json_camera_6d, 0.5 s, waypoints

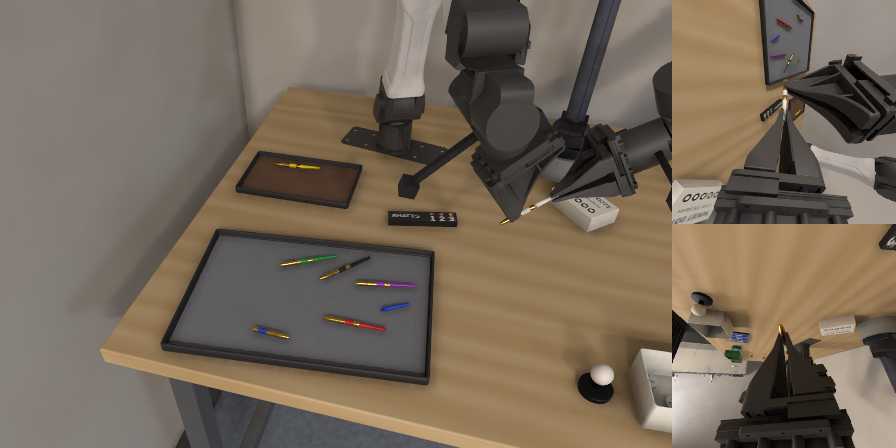R 228 -15 753, 58 64 51, -18 -52 84, 5. L 291 -38 747, -87 36 34, -47 -82 -33, 3. Camera 1398, 0 -77 -64
{"right": {"position": [0.228, -0.015, 0.753], "rotation": [-0.797, 0.575, 0.187, -0.175, -0.516, 0.839], "gripper": 0.005}, "left": {"position": [0.291, -0.038, 0.747], "rotation": [-0.159, 0.441, -0.883, -0.469, -0.821, -0.326], "gripper": 0.003}}

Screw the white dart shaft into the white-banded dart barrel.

{"right": {"position": [0.228, -0.015, 0.753], "rotation": [-0.797, 0.575, 0.187, -0.175, -0.515, 0.839], "gripper": 0.001}, "left": {"position": [0.293, -0.035, 0.751], "rotation": [0.063, 0.788, -0.612, -0.433, -0.531, -0.728], "gripper": 0.018}}
